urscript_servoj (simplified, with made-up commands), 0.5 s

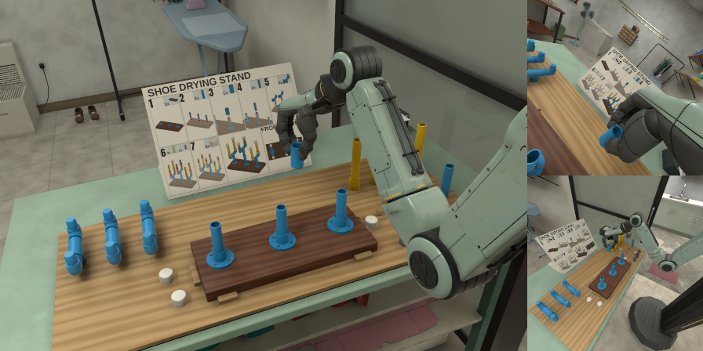R joints 4 15 119 7 -92 -8, 637 1 207, 10 0 -100, 99 10 10, 18, tips 19 37 148, 30 72 149, 8 75 150, -13 52 67. Torso joints 719. Base. Camera -80 436 695, 75 -37 -55, -47 -88 -6
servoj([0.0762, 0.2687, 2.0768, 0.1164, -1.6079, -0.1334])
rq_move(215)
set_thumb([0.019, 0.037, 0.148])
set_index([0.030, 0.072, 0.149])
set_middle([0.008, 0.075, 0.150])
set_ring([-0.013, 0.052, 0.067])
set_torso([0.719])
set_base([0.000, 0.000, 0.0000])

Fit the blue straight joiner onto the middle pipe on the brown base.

servoj([-0.1410, 0.1260, 2.2720, -0.0259, -1.6633, 0.0272])
rq_move(248)
set_thumb([0.021, 0.062, 0.139])
set_index([0.029, 0.061, 0.145])
set_middle([0.007, 0.061, 0.144])
set_ring([-0.013, 0.051, 0.068])
set_base([0.000, 0.000, 0.0002])
